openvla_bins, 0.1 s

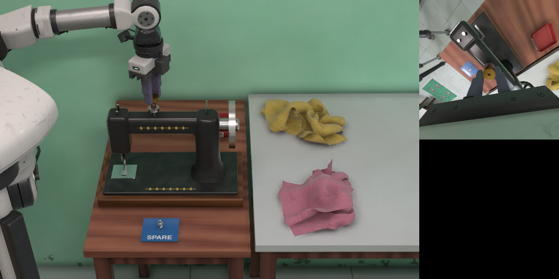R -139 -107 1693, 2 80 60, 48 -53 69, 26. Camera 1212, -2 -80 -60

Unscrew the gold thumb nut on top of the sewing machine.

128 128 128 128 127 128 83
